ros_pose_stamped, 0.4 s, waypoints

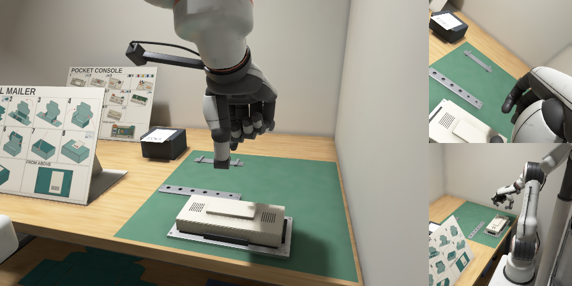R 320 -486 974, 4 -1 -100, 100 -7 4, 27, tips 23 33 154, 23 100 157, 9 62 105, -14 57 94, -30 56 84. Base. Camera -175 -573 1199, 91 21 -36, 21 -98 -4
pose: {position: {x: 0.3199, y: -0.4858, z: 0.9736}, orientation: {x: 0.730, y: 0.683, z: 0.012, w: 0.019}}
gripper: {position: 0.0271}
thumb: {thumb_x: 0.0228, thumb_y: 0.0325, thumb_z: 0.1545}
index: {index_x: 0.0233, index_y: 0.0999, index_z: 0.1567}
middle: {middle_x: 0.0090, middle_y: 0.0619, middle_z: 0.1051}
ring: {ring_x: -0.0141, ring_y: 0.0572, ring_z: 0.0937}
little: {little_x: -0.0303, little_y: 0.0557, little_z: 0.0843}
base: {forward: 0.0000, left: 0.0000, turn_left: 0.000}

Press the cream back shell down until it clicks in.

pose: {position: {x: 0.3153, y: -0.4860, z: 0.9830}, orientation: {x: 0.730, y: 0.683, z: 0.012, w: 0.015}}
thumb: {thumb_x: 0.0228, thumb_y: 0.0331, thumb_z: 0.1547}
index: {index_x: 0.0231, index_y: 0.0995, index_z: 0.1566}
middle: {middle_x: 0.0090, middle_y: 0.0613, middle_z: 0.1046}
ring: {ring_x: -0.0143, ring_y: 0.0573, ring_z: 0.0935}
little: {little_x: -0.0299, little_y: 0.0562, little_z: 0.0840}
base: {forward: 0.0000, left: -0.0001, turn_left: 0.000}
